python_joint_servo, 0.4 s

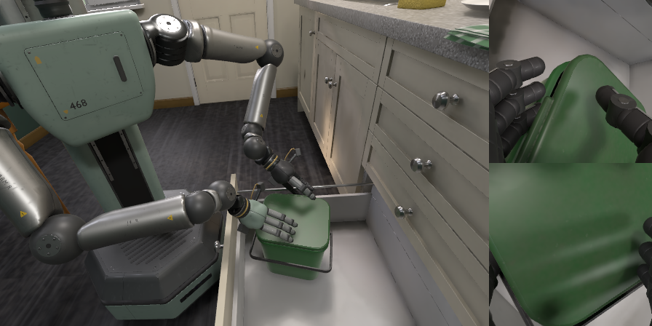R joints 35 2 -68 80 -40 -44 102, 448 232 202, 23 54 -81, 93 13 35, 120, tips 0 -70 145, 23 68 146, 0 68 147, -23 69 146. L joints 53 70 -122 118 46 -58 -146, 464 395 235, 74 26 -62, 65 -53 55, 44, tips 0 32 145, 23 -30 147, 0 -30 147, -23 -28 146. Torso joints 382. Camera 803 -139 810, -63 52 -57, 69 72 -10
right.servo_j([0.604, 0.027, -1.195, 1.393, -0.697, -0.771, 1.780])
right.gripper.move(0.120)
right.move_thumb(0.000, -0.070, 0.145)
right.move_index(0.023, 0.068, 0.146)
right.move_middle(0.000, 0.068, 0.147)
right.move_ring(-0.023, 0.069, 0.146)
left.servo_j([0.932, 1.224, -2.129, 2.054, 0.797, -1.010, -2.544])
left.gripper.move(0.044)
left.move_thumb(0.000, 0.032, 0.145)
left.move_index(0.023, -0.030, 0.147)
left.move_middle(0.000, -0.030, 0.147)
left.move_ring(-0.023, -0.028, 0.146)
torso.move(0.382)

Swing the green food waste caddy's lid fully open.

right.servo_j([0.602, 0.035, -1.202, 1.413, -0.685, -0.791, 1.770])
right.gripper.move(0.119)
right.move_thumb(0.000, -0.068, 0.146)
right.move_ring(-0.023, 0.060, 0.149)
left.servo_j([0.938, 1.235, -2.125, 2.068, 0.789, -1.013, -2.547])
left.move_thumb(0.000, 0.031, 0.145)
left.move_index(0.023, -0.029, 0.147)
left.move_ring(-0.023, -0.030, 0.147)
torso.move(0.381)
